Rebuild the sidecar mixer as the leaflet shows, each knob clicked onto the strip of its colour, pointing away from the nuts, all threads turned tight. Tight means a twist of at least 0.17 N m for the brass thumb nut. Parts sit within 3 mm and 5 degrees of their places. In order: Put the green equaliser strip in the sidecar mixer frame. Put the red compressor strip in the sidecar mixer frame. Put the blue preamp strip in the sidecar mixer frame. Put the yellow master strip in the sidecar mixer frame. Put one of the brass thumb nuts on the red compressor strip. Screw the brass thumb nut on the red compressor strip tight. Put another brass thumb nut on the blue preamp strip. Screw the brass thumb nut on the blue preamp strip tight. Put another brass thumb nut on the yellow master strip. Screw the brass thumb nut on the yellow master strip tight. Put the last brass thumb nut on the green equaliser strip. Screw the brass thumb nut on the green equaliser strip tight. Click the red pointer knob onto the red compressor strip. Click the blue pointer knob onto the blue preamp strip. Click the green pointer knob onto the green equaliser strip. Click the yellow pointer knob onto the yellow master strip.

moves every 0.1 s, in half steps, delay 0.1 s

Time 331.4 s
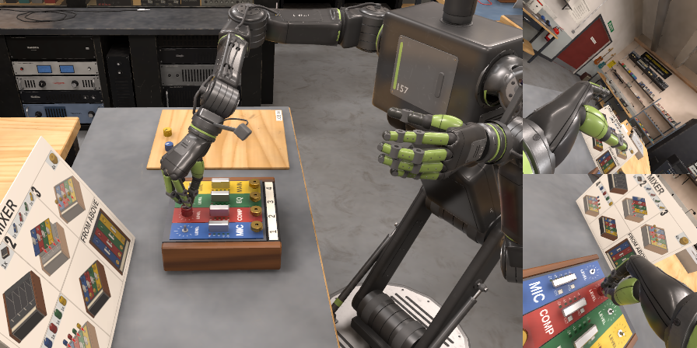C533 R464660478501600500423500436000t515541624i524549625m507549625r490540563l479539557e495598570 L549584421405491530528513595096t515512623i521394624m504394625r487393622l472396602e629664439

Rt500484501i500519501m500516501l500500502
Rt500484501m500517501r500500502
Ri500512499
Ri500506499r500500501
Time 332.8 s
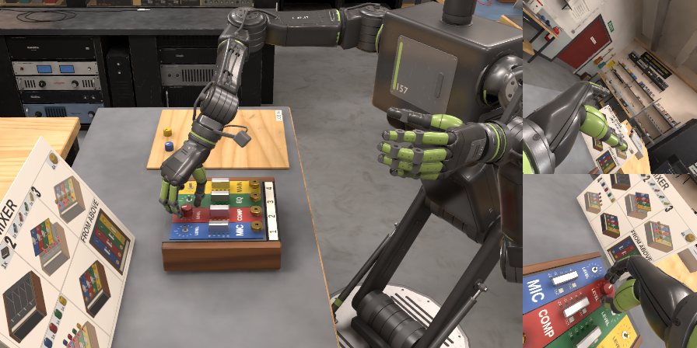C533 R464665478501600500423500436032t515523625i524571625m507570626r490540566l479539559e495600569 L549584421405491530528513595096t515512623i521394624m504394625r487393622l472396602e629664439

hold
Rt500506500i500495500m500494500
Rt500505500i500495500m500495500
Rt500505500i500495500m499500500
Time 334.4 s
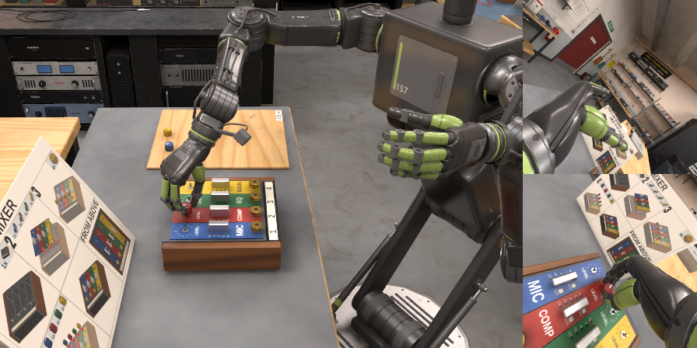C533 R464664478500600500423500436016t515532624i523561625m506564625r490540560l479540554e495599570 L549584421405491530528513595096t515512623i521394624m504394625r487393622l472396602e629664439

Rr500501498l500500498
hold
R501496501500504500500
R501492501500518500500r499501499l500501499
R501486501500534500500
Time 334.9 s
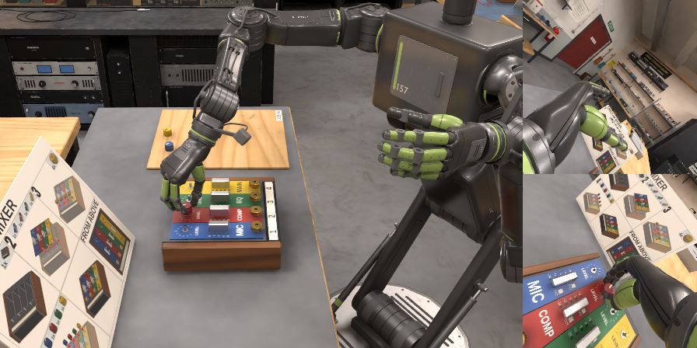C533 R464664478501600500422500437016t515532624i523561625m506564625r490541557l479540552e495599569 L549584421405491530528513595096t515512623i521394624m504394625r487393622l472396602e629664439

R501482501500542500500e506484471
R501484499501540501500r500501499l500501499
R503490500501524501500
hold
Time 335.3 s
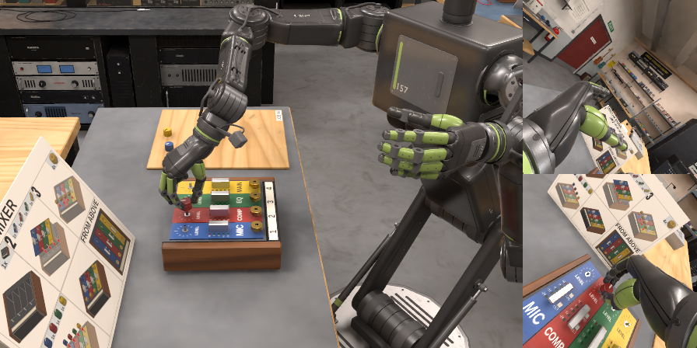C533 R464661478500600500408500461016t515532624i523561625m506564625r490542556l478541551e496597564 L549584421405491530528513595096t515512623i521394624m504394625r487393622l472396602e629664440

hold
R500498503
hold
hold
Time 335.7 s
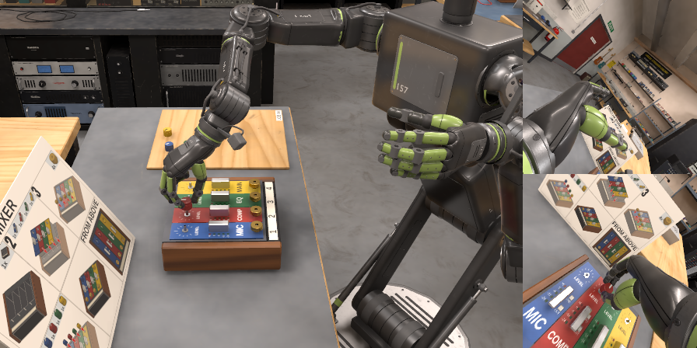C533 R464660478500600500407500464016t515532624i523561625m506564625r490543556l478542551e496597563 L549584421405491530528513595096t515512623i521394624m504394625r487393622l472396602e629664440

R503504503500498500500
R503510503
R503512503
R501510501
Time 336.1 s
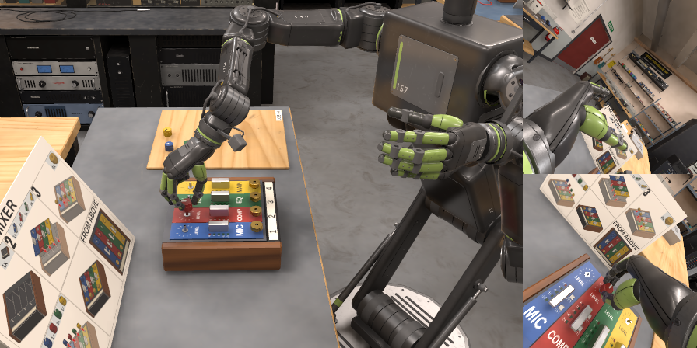C533 R464662478500600500407500463016t515532624i523561625m506564625r490543556l478542551e496597563 L549584421405491530528513595096t515512623i521394624m504394625r487393622l472396602e629664440

hold
hold
hold
R503504503
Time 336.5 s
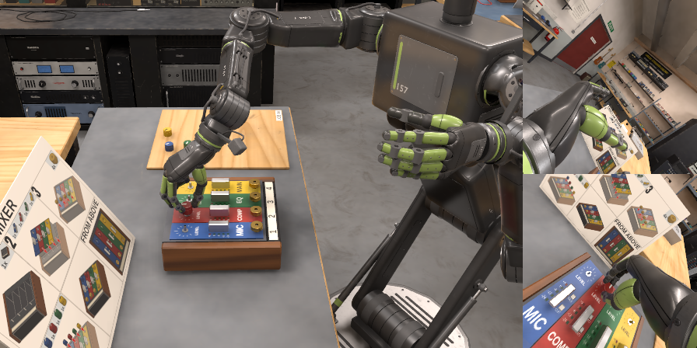C533 R464663478500600500407500463016t515532624i523561625m506564625r490543556l478542551e496598563 L549584421405491530528513595096t515512623i521394624m504394625r487393622l472396602e629664440

R503508503
R501506504i500496499m500493497
Rm500492497
R501498501
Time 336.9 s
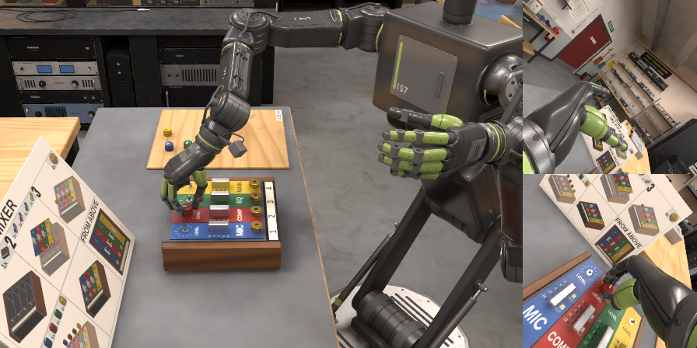C533 R464665478500600500407500463016t515532624i524561625m506564625r490543556l478542551e496599563 L549584421405491530528513595096t515512623i521394624m504394625r487393622l472396602e629664440

Rt501512497
Rt500509498m499494498
R500498506t500503499i500499499m500498499
R498498507t500499500i500501500m500501500
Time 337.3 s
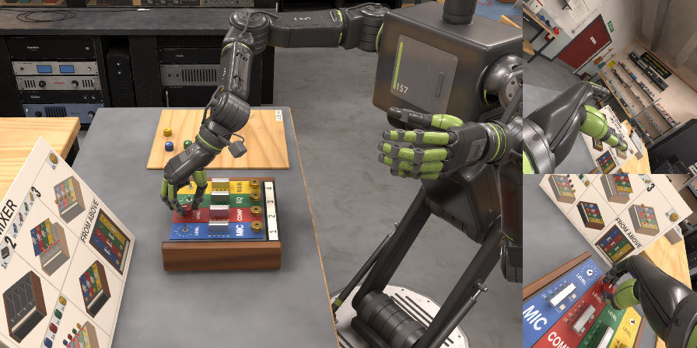C533 R464665478500600500407500463016t516532624i524561625m506564625r490543556l478542551e496599563 L549584421405491530528513595096t515512623i521394624m504394625r487393622l472396602e629664440

R497498506t500497500i500504500m500503500
R498494504t500495500i500505500m500505500
R500480503t499494500i500507500m500506500r500500503l500498504
R501468501m500502500r500499504l500499503
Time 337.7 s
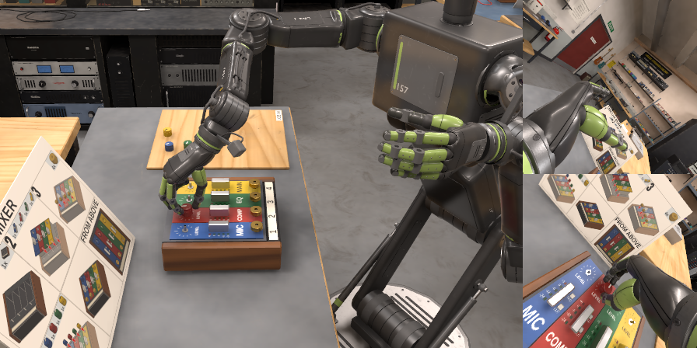C533 R464665479500600500407500463022t516528625i524564625m506567625r490543556l478542551e496599564 L549584421405491530528513595096t515512623i521394624m504394625r487393622l472396602e629664440

R503476503i499503501r500498507l501498506
R503490503r500499504l501500503
Rr500501504l500500503
Rt500506500i500494500m500495500r500499504l500499503
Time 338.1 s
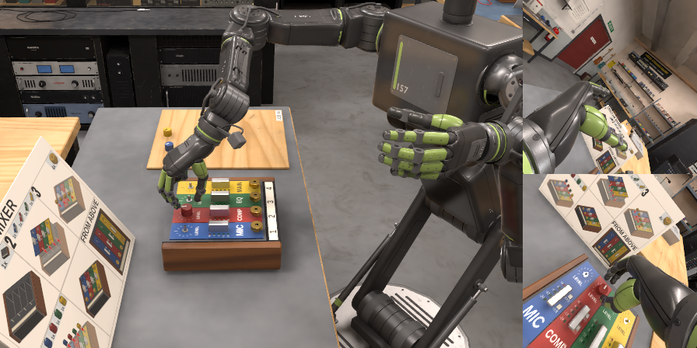C533 R464660479500600500407500463030t515524625i524570626m506569625r490541562l478540556e496597564 L549584421405491530528513595096t515512623i521394624m504394625r487393622l472396602e629664440

hold
Rt500506500i500493500m500495500r500499502l501499502
Rt500505500i500494500m500495500
Rt500505500i500494500m500495500
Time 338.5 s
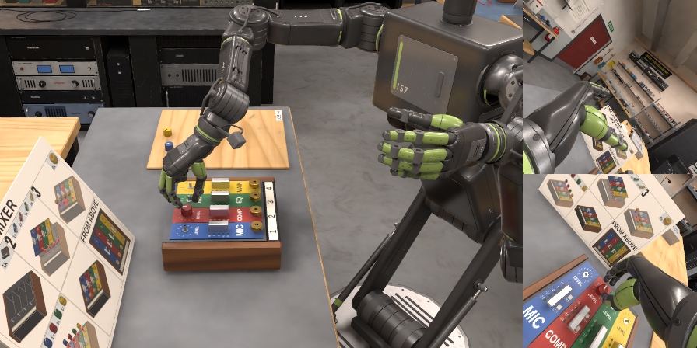C533 R464660479500600500407500463020t515530625i524564626m506565625r490540566l478539559e496597564 L549584421405491530528513595096t515512623i521394624m504394625r487393622l472396602e629664440

Rt500505500i500493500m500495500
Rt500505500i500493500m500495500
Rt500505500i500493500m500495500
Rt500505500i500495499m500495500
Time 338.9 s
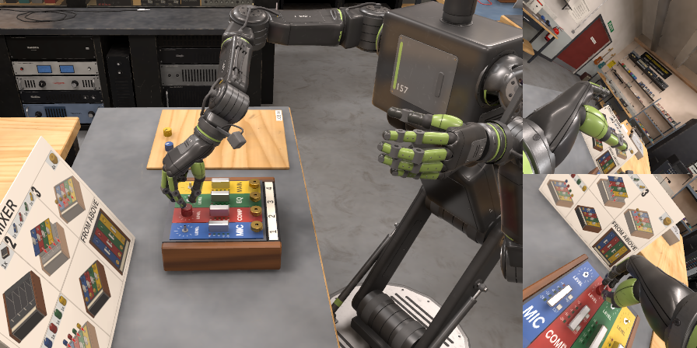C533 R464660479500600500407500463007t515535625i524556626m506558625r490540566l479539560e496597564 L549584421405491530528513595096t515512623i521394624m504394625r487393622l472396602e629664440

Rt500506500m500495500
R500500503t500504500i500498499m500497500
R500506503t500505498i499497499m500498499r500500499
R501514501t501510496i498495498m500496498r500500497l500500498
